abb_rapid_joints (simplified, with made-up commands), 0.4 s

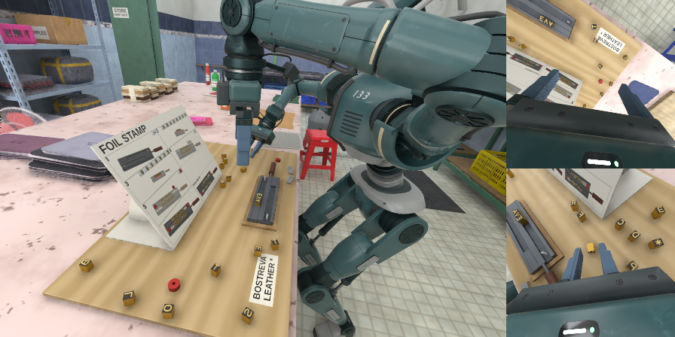R joints 75 77 -99 136 -134 34 33, 398 -174 85, 53 50 -68, 70 -72 1, 30. L joints 131 49 -112 94 -63 98 -138, 454 265 308, 0 0 -100, 0 100 0, 110. Torso joints 302. Base. Camera 476 671 480, -10 -87 -48, -99 9 6
T_ROB_R: MoveAbsJ [75.3,77.1,-98.8,136.5,-133.8,33.7,32.7], v10, fine, tool0;
T_ROB_R: g_MoveTo 30.4;
T_ROB_L: MoveAbsJ [130.6,48.5,-112.0,93.5,-63.5,98.1,-138.1], v10, fine, tool0;
T_ROB_L: g_MoveTo 110.0;
Set_torso [301.8];
Set_base [0.0,0.0,0.0];

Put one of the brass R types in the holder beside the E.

T_ROB_R: MoveAbsJ [72.9,75.9,-98.9,135.4,-137.8,32.9,35.3], v30, fine, tool0;
T_ROB_L: MoveAbsJ [130.6,48.4,-112.0,93.4,-63.5,98.1,-138.2], v10, fine, tool0;
